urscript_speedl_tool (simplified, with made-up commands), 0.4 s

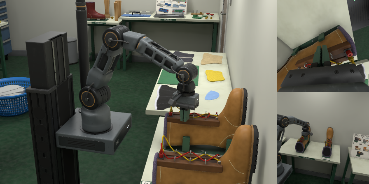R 189 633 1342, 0 100 -2, -88 1 48, 3. Base. Camera 799, 0 36 93, 100 0 0

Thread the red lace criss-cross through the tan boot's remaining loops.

speedl(in_tool([-0.004, 0.001, 0.009, 0.01, -0.01, 0.00]), a=5)
rq_move(220)
set_base([0.000, 0.000, 0.000])
